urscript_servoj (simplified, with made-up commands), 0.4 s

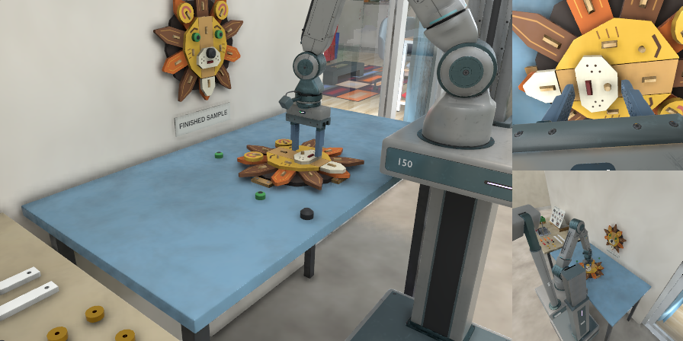R joints 75 30 1 134 -1 16 -72, 153 -344 881, 0 0 -100, -3 -100 0, 65. Torso joints 570. Base. Camera 1110 276 1302, -71 -59 -39, -64 77 -1
servoj([1.3136, 0.5261, 0.0092, 2.3366, -0.0156, 0.2795, -1.2629])
rq_move(105)
set_torso([0.570])
set_base([0.000, 0.000, 0.0000])

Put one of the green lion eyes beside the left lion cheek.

servoj([1.1212, 0.4930, -0.0031, 2.2699, 0.0054, 0.3793, -1.1015])
rq_move(174)
set_base([0.000, 0.000, -0.0001])
